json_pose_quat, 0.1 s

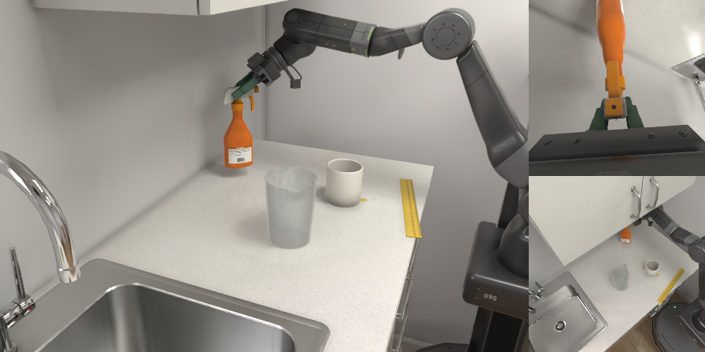R 146 -768 241, 57 -58 -59, 71 70 0, 24. Camera 1187 -129 558, -80 -43 -42, -47 88 0
{"arm": {"position": [0.146, -0.768, 0.241], "rotation": [0.417, 0.345, 0.823, -0.175], "gripper": 0.024}}

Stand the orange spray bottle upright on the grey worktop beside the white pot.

{"arm": {"position": [0.104, -0.739, 0.240], "rotation": [0.417, 0.339, 0.825, -0.177], "gripper": 0.017}}
